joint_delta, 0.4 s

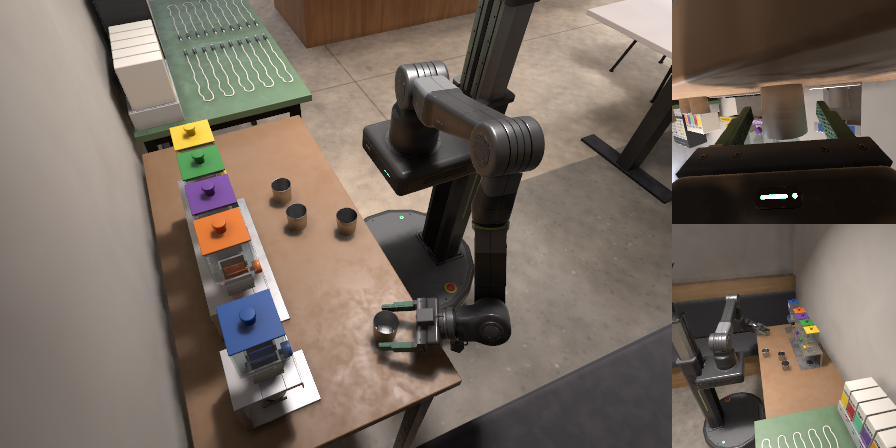R joints -79 80 70 -64 82 -28, 388 481 36, 81 -48 -33, 51 86 0, 84. Torso joints 475. Base. Camera 652 853 912, -24 -61 -76, -92 39 -1

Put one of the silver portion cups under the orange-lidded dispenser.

R502506498497497502460 B500500500
